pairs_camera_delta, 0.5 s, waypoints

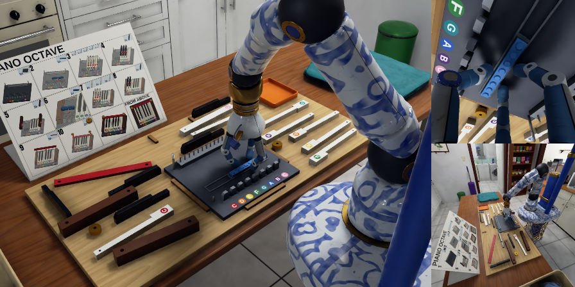R 76 41 1151, 5 80 60, -65 -44 63, 33, tips 0 -24 146, 21 12 147, -21 12 146. Base. Camera 765, -2 -81 -59

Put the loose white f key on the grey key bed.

position x=+22 y=-22 z=-5 grip=-1 thumb thumb_x=+0 thumb_y=+2 thumb_z=+0 index index_x=-1 index_y=-1 index_z=+0 middle middle_x=+1 middle_y=-1 middle_z=+0 | base forward=+0 left=+0 turn_left=+0.0
